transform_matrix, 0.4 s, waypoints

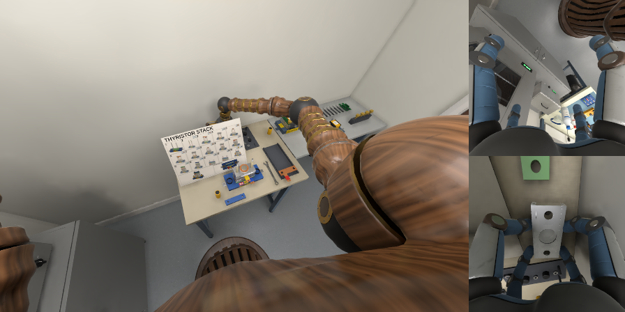R 815 -249 32, 11 -1 -99, 61 -79 7, 72, tips 0 -47 178, 46 5 177, 4 45 177, -45 -5 177. L 129 526 514, 0 0 -100, 0 -100 0, 195, tips 0 110 179, 110 0 179, 0 -110 179, -110 0 179. Base. Head -22 55. Camera 106 -27 849, 53 -22 -82, -38 -93 0
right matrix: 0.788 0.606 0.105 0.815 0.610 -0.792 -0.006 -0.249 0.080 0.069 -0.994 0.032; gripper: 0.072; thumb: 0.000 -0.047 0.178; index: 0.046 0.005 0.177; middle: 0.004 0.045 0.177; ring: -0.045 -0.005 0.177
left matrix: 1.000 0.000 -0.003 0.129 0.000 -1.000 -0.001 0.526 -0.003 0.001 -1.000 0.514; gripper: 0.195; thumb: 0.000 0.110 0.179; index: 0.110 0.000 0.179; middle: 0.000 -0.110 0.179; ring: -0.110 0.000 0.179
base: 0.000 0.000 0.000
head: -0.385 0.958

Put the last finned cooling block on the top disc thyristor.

right matrix: 0.788 0.606 0.107 0.811 0.610 -0.792 -0.005 -0.250 0.081 0.069 -0.994 0.126; gripper: 0.057; thumb: 0.000 -0.028 0.171; index: 0.022 -0.007 0.168; middle: -0.004 0.021 0.168; ring: -0.022 0.005 0.168
left matrix: 1.000 0.000 -0.001 0.128 0.000 -1.000 -0.001 0.526 -0.001 0.001 -1.000 0.514
head: -0.383 0.959
